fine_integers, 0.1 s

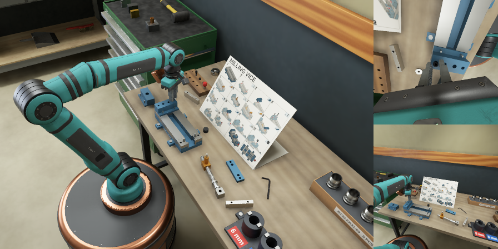R 373 58 923, -1 -1 -100, -90 -43 1, 18. Camera -142 -941 1842, 36 62 -70, 87 -50 1
37328,5805,92291,26519,-16650,-29,1841

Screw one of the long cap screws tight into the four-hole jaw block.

37345,5834,92303,30313,-7838,9,1841
